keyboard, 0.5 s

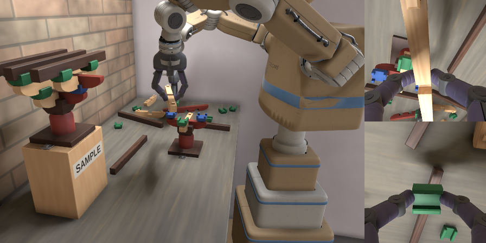R -30 380 1161, 1 100 0, 7 0 100, 26, tips 0 -20 146, 0 23 147. L -36 250 821, -2 97 26, -100 0 -9, 12, tips 0 12 145, 0 -16 146. Base. Camera 487, 0 37 93, 100 -1 0

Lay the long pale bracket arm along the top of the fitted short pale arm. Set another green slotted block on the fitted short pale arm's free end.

R> x15 L> f1 s1 x12 B 25 -19 13.6
